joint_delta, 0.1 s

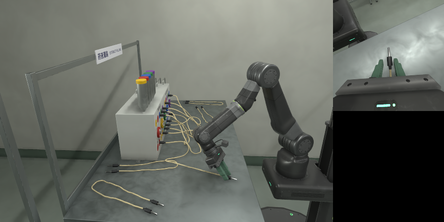R joints -24 40 84 25 83 -143, 417 192 16, -53 22 -82, 38 92 0, 30. Torso joints 341. Base. Camera 547 1106 686, 14 -92 -36, -99 -13 -5

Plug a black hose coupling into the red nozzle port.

R508510488510522493500
